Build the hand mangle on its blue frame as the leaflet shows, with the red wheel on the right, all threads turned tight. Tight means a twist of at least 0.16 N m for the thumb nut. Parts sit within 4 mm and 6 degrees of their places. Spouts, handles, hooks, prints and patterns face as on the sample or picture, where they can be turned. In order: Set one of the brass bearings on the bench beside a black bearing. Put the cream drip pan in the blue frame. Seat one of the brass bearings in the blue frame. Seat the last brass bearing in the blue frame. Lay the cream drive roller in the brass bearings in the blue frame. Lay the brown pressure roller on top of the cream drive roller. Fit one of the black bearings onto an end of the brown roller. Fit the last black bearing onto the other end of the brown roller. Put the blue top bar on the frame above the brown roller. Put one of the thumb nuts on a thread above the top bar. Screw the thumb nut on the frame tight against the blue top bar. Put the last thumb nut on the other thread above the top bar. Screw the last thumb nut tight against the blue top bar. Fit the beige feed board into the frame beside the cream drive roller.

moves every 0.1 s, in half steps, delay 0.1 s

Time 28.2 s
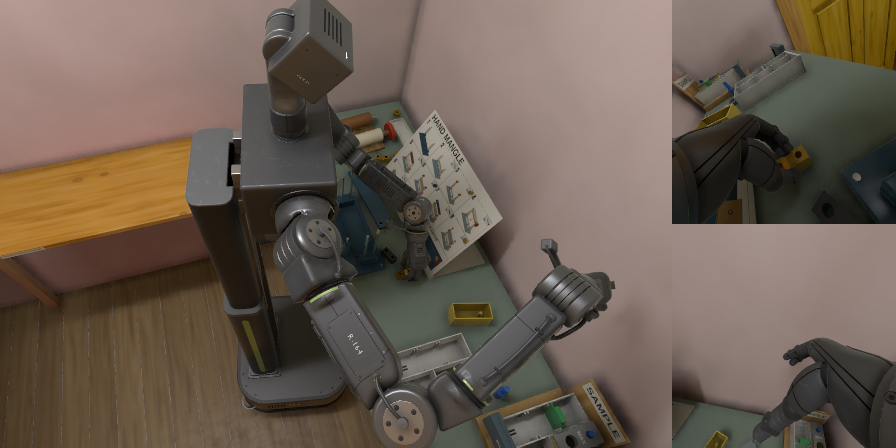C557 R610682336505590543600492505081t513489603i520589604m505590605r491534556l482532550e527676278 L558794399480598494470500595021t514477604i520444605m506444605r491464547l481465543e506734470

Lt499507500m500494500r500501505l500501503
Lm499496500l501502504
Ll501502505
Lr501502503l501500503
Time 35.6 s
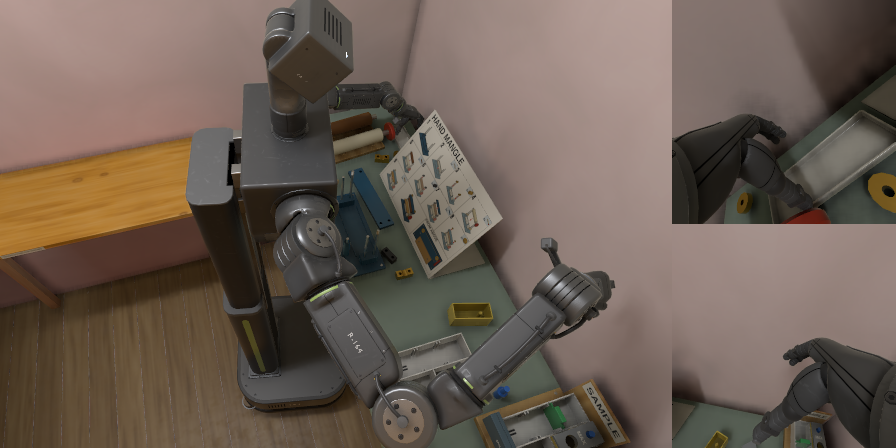C557 R610682337505590543600492505081t513489603i520589604m505590605r491534556l482532550e527676278 L572784539504600502406505466078t513505605i520414605m505415605r492467555l482467550e483720502

L491440482506500481500t500503499
L492456479505500485500t500503499
L494478479502500493500
L496510478500500504500t500500501
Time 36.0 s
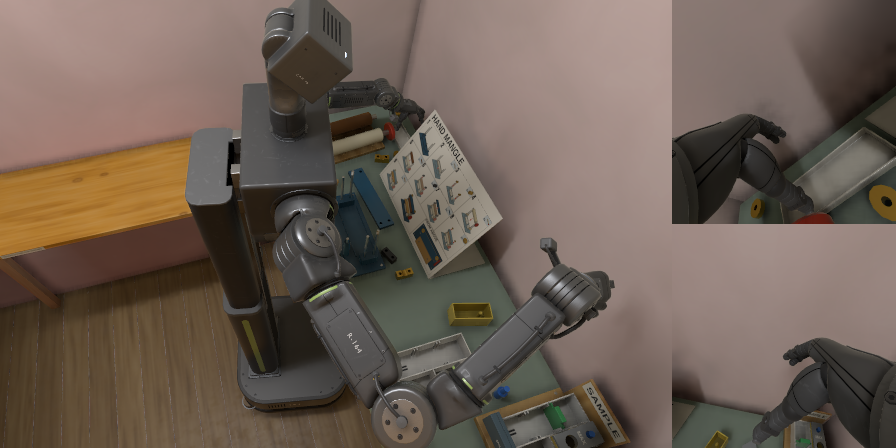C557 R610682337505590543600492505081t513489603i520589604m505590605r491534556l482532550e527676278 L571776536514599505407515467080t513507604i520414605m505415605r492467555l482467550e475720503

L498534479496500512500
L500552483494500517500
L499556485493500520500
L498548490494500517500
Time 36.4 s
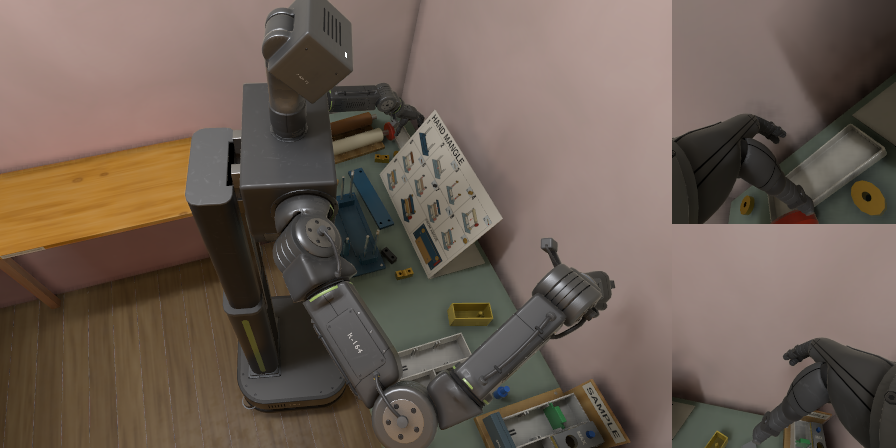C557 R610682337505590543600492505081t513489603i520589604m505590605r491534556l482532550e528676278 L571780533509600504406510466080t513507604i520414605m505415605r492467555l482467550e476721501

L497534493495500515500
L499520496
hold
hold
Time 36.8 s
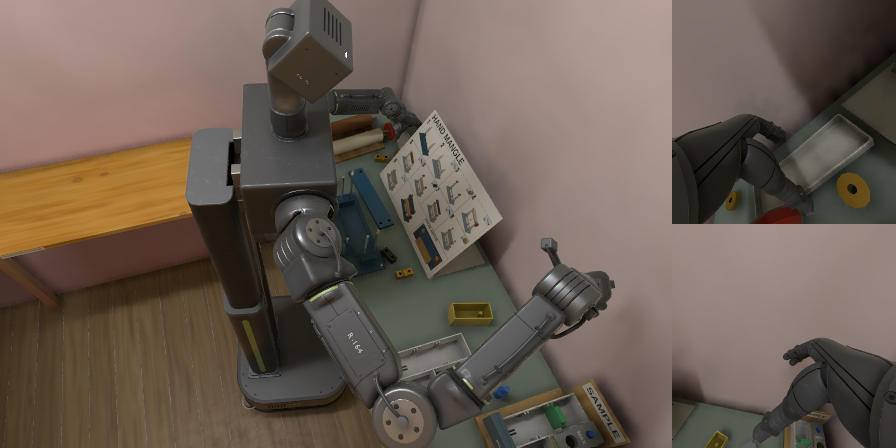C557 R610682337505590543600492505081t513489603i520589604m505590605r491534556l482532550e527676278 L571787532500600500406500466080t513507604i520414605m505415605r492467555l482467550e481722500

L497500499
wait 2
L497512499t500495500i499504500m500505500
L497528499
L496538500t500495500i500504500m500505500
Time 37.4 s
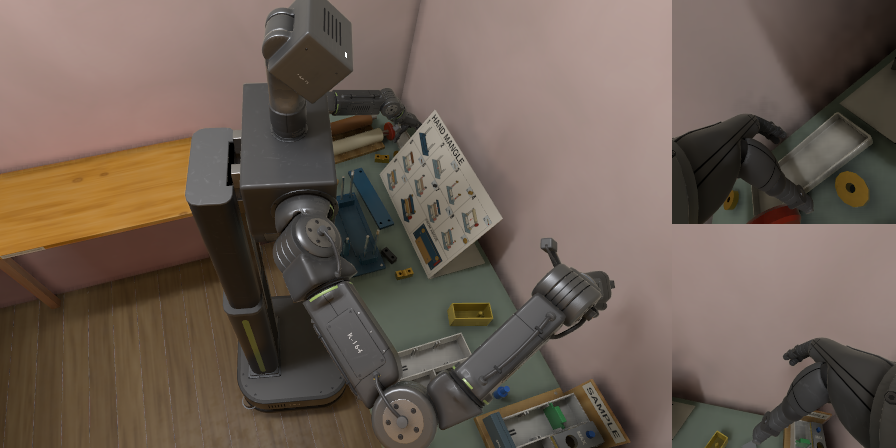C557 R610682337505590543600492505081t513489603i520589604m505590605r491534556l482532550e527676278 L570788532499600500406500466075t513504605i520417606m505417605r492467555l482467550e481722500

L496540501t500496500i500504500m500505500
L496530501t500495500i500504500m500505500
Li500504500m500505500
Lt500496500i500504500m500505500
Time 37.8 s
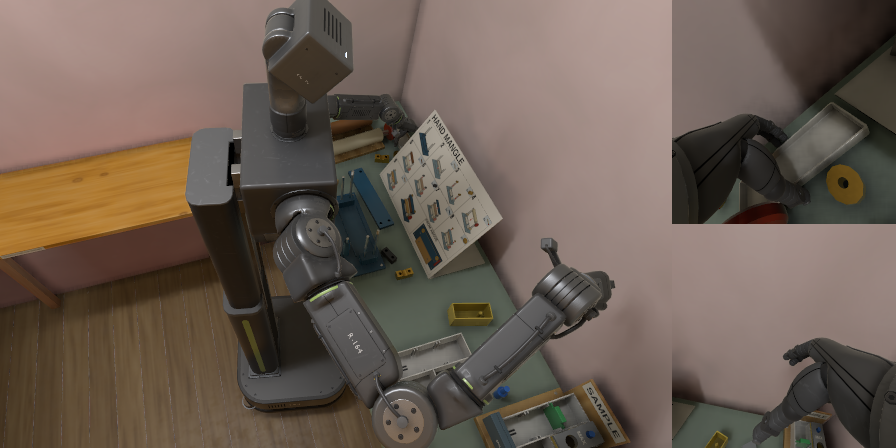C557 R610682337505590543600492505081t513489603i520589604m505590605r491534556l482532550e527676278 L570794532500600500406500466064t513499605i520422606m505423605r492467555l482467550e484724498

Lt500495500i500504500m500505500
Li500504500m500505500
Lt500496500i500504500m500505500
Lt500501500i500504500m501500500
Li500504500m500499500
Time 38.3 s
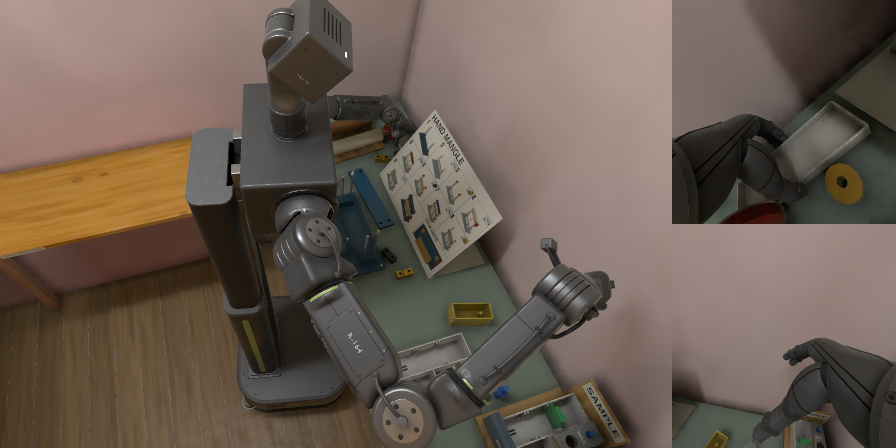C557 R610682337505590543600492505081t513489603i520589604m505590605r491534556l482532550e527676278 L570795532500600500406500466054t513495605i520427606m505428605r492467555l482467550e484724498

Li500504500
Lt500494500i500501500m500503500
Lt501484499i500504500m500507499r499499498l500500498
Lt501476497i499508499m500511498r500500497
Lt501476497i499511499m500511498
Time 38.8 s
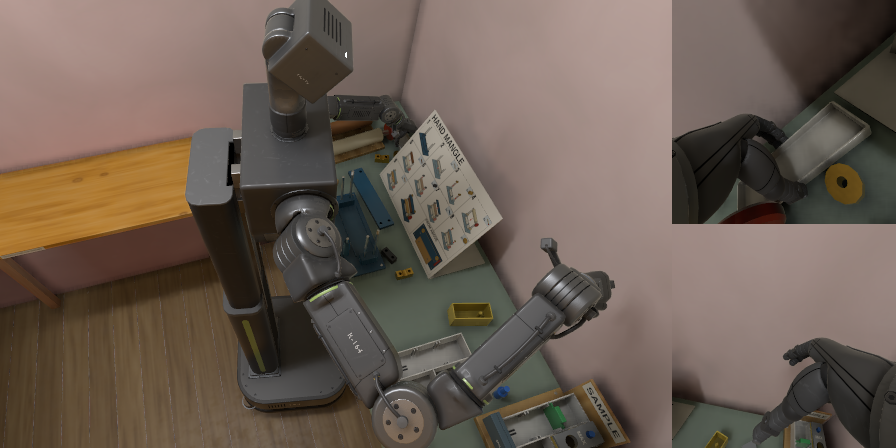C557 R610682337505590543600492505081t513489603i520589604m505590605r491534556l482532550e527676278 L570795532500600500406500466052t513493605i520429606m505429605r492466554l482467549e484724498

Lt501476497i499513499m500513498r500500498l501500498
Lr500500498
Lr500500498l501500498
Lr500500498l500500498
hold
Lt502476496r500500498l500500498
L498492501
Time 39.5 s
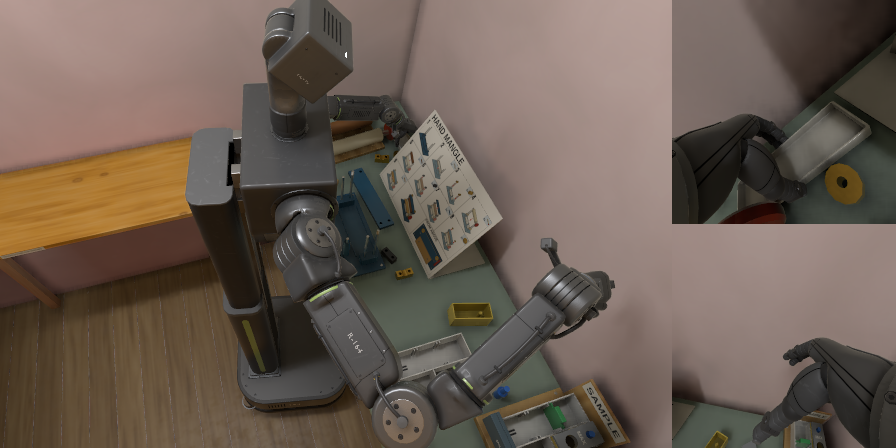C557 R610682337505590543600492505081t513489603i520589604m505590605r491534556l482532550e527676278 L570795532500600500406500466051t513493605i520430605m506430605r492467550l482467546e484724498

L498484501
L499470503499502498500
L498458505m499513497r499499499l500499499
L493440509499504498500
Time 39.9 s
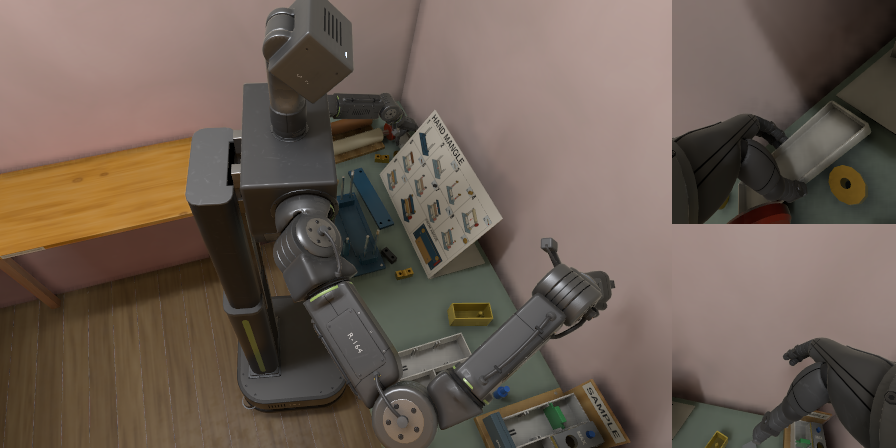C557 R610682337505590543600492505081t513489603i520589604m505590605r491534556l482532550e527676278 L570793532500600500406500466051t513493604i520430606m506430605r492467549l482467544e483723499

L487426511500504496500
L474414516503508490500
L460406519503510486500
L444398521506512481500
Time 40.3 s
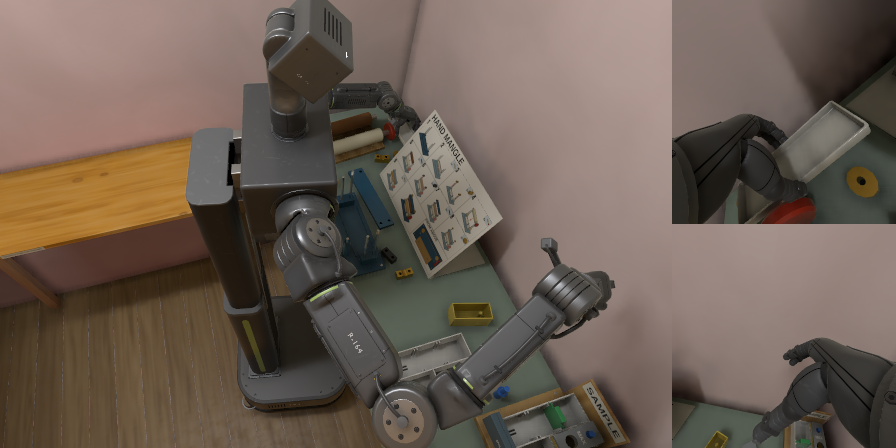C557 R610682337505590543600492505081t513489603i520589604m505590605r491534556l482532550e527676278 L568781535503600501405503469051t513493604i520430606m505430605r491466548l482466544e478720503

L432394519506514476500r500499499l500499499
L423390510506516476500e389438519
L418388497506516476500
L424388480505514479500
